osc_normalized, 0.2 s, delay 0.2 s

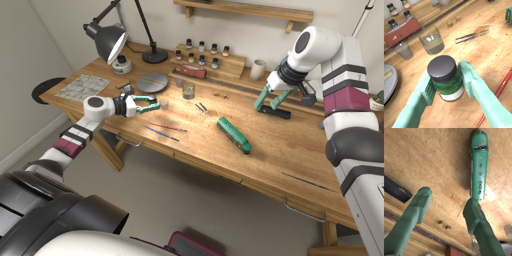R 585 -38 1071, 7 16 -98, -55 83 10, 46. L 512 367 992, 78 -51 -35, -56 -83 -4, 29. Camera 120 31 1446, 57 25 -78, 40 -92 0

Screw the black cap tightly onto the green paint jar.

[0.000, 0.000, 0.000, 0.000, 0.000, 0.000, 0.08, -0.047, 0.282, -0.049, -0.022, 0.001, 0.205, 1.00]
